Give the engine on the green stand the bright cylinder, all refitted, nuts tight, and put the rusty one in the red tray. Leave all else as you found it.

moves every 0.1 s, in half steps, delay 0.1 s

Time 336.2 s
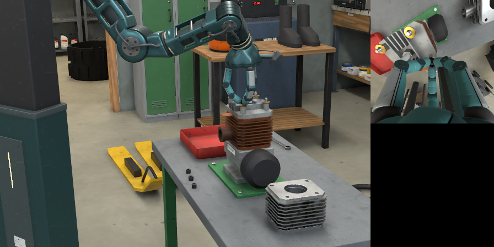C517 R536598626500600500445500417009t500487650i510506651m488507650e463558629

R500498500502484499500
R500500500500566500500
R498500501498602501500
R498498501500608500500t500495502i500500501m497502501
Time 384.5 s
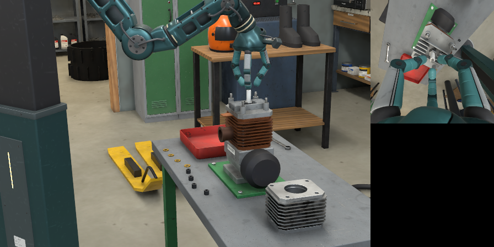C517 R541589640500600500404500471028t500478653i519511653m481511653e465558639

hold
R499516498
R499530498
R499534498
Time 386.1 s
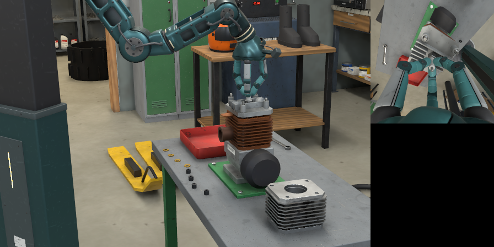C517 R541595640499600500404499471006t500489652i509505652m489506652e463560639

R498458501t500535472i459477454m542475453
R500460500i459477455m542475454
R500462500
R499464498t500534473
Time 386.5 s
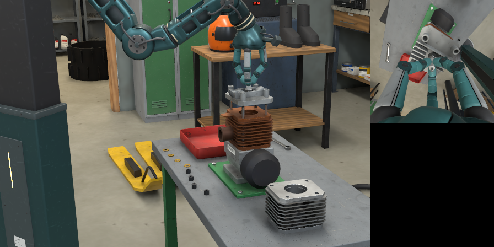C517 R541587640500600500404500471006t500489651i509505652m489506652e465558639

R498466489
R494468474
R490474448500502500500
R485478423
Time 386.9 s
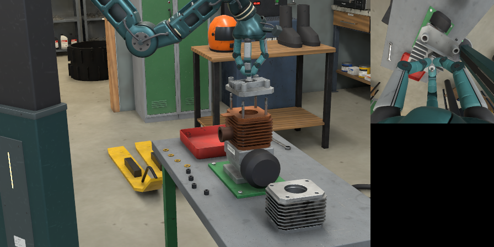C517 R541580637500600500404500471006t500489651i509505652m489506652e468556637

R481486409
R481494404
R479508408
R474522413
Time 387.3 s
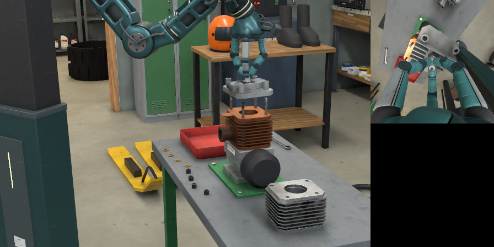C517 R538577618500600500404500472006t500489651i509505652m489506652e467555628

R470542425
R470558437
R468572449
R470578457
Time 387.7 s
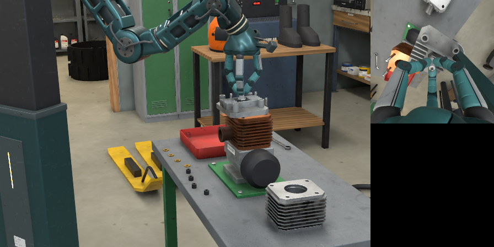C517 R532587601500600500404500471006t500489651i509505652m489506652e461558621

R471582466500498500500
R472584472
R473586474
R474586476
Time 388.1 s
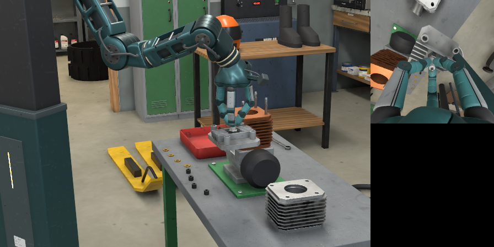C517 R525606593499600500404500471006t500489651i509505652m489506652e453562620

R477588481
R479588484499500498500
R481588488
R485586490499502498500
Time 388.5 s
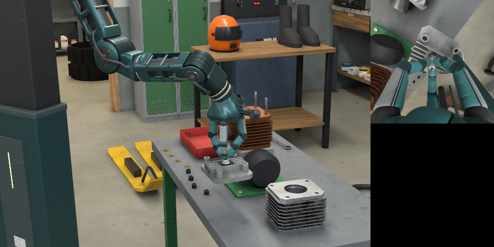C517 R521626588500600500404500471006t500489651i509505652m489506652e449563620

R490568494
R494548497
R496534498
R497524499
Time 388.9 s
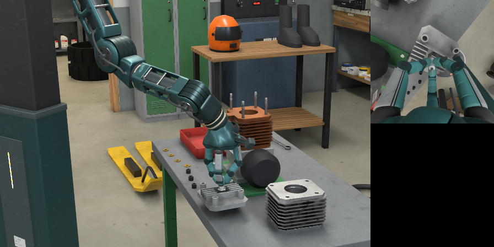C517 R518642587500600500404500471006t500489651i509505652m489506652e450562618

R500520500t499534473i459478455m542475453
R500518500t500527481i466482469m535479468
R500510500t500510495i487493492m514492492
R498502501t500499500i500500501m500500501
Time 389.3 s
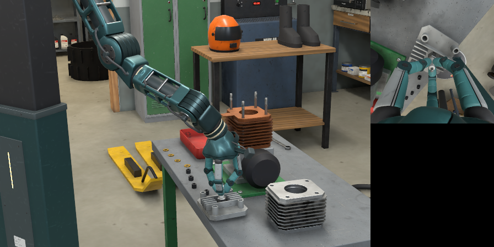C517 R518648587500600500404500472006t500489651i509505652m489506652e453560616

Rt500499500i501500500m499500500
Rt500499499i501501499m499501499
Rt500499499i501501499m499501499
Rt500495499i506503499m495503499
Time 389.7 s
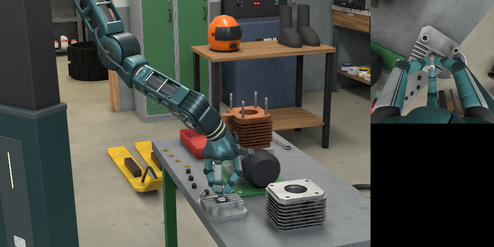C517 R518648587500600500404500472011t500486652i511506653m487507653e453560616

Rt500490500i510506500m492504500
Rt500492501i508505500
Rt500496501
Rm499501500
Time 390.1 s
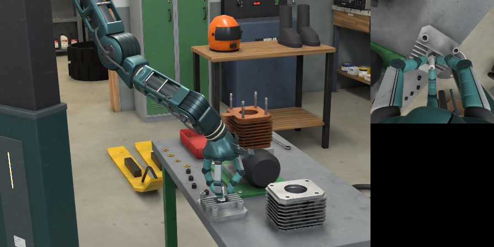C517 R518648587500600500404500472028t500477652i519511652m481511652e453560616

hold
hold
R500480500t500494500i505503500m494503500
R501460502t500488500i510506500m490506500
R503454505t500484500i514508500m486508500
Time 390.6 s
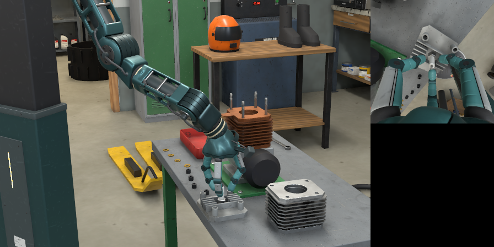C517 R518645587500600500404500471037t500473652i523513652m477513652e452561617

R506458510502500499500t500483500i515509500m485509500
R508462514t500483500i516509500m484509500
R512462516503498501500t500483500i516509500m484509500
R511462519t500483500i516509500m484509500
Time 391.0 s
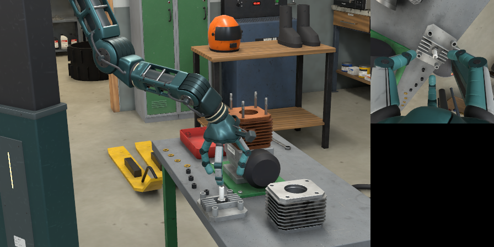C517 R519636589501600501404501471080t500451653i541524652m459524653e449563620

R511464519502498499500t500483500i516509500m484509500
R511464519t500483500i516509500m484509500
R511464519501498497500t500484500i515509500m484509500
R511464519t500488500
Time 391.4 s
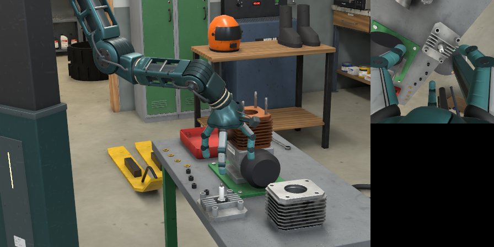C517 R522628593502600502405502470126t500429653i561535653m439535653e449564622

R511464519502500499500
R512466521503500498500
R510466522t500501500
R510466522502498499500t500501500
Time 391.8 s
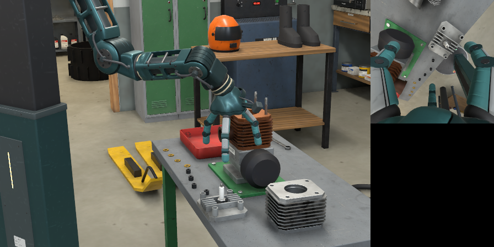C517 R525620598503600503405504469144t500419653i569540652m431540653e449565623

R510466522
R512464521501500497500
R512466521
R510468522
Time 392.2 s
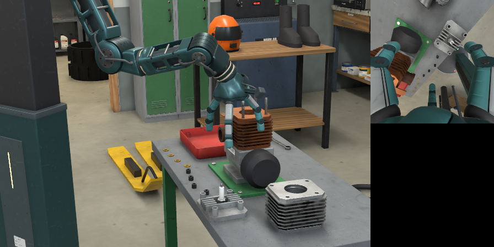C517 R527612602505600504405506469143t500420653i569540652m430540653e449565625

R511466523502498499500
R511466523
R511468526
R511468526499500498500
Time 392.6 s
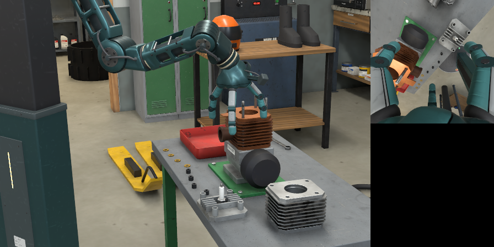C517 R529605608505600504405506468143t500420653i569540652m431540653e451564626

R512468525
R512470528502502499500
R510472529
R511474531
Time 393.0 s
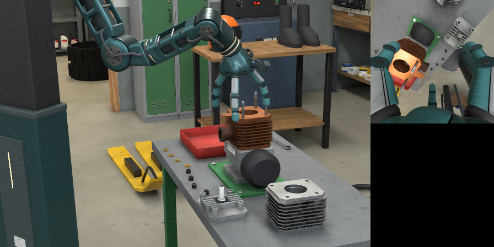C517 R532598614506600504405507469143t500420653i569540652m431540653e453564628

R512476532499500498500
R510480536
R509484539498500501500
R509488539499502503500
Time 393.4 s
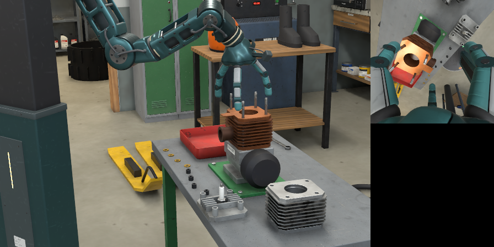C517 R534594621507600504405508469143t500420653i569540652m431540653e455563630

R510494541499502503500
R510500541499502503500
R508506542498502504500
R507510540498502504500
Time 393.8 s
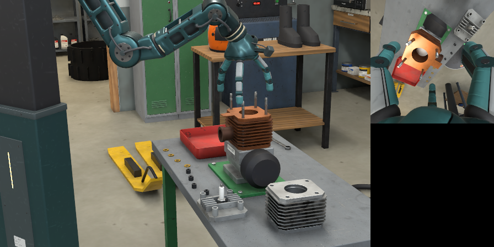C517 R536593630505600503405505471143t500420653i569540652m431540653e457562634

R508516537497502506500
R507524531
R505530525498502504500
R501538513
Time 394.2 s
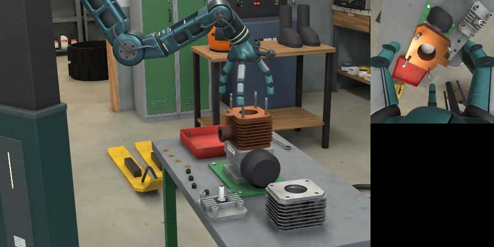C517 R538597638501600500404501472143t500420653i569540652m431540653e459562638

R500542504
R500544500
R500542500
R500540500
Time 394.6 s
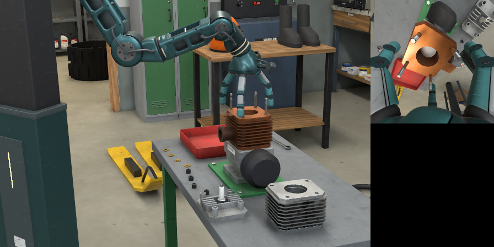C517 R538606639500600500404500472143t500420653i569540652m431540653e457563639

R500536500
R500522500
hold
hold
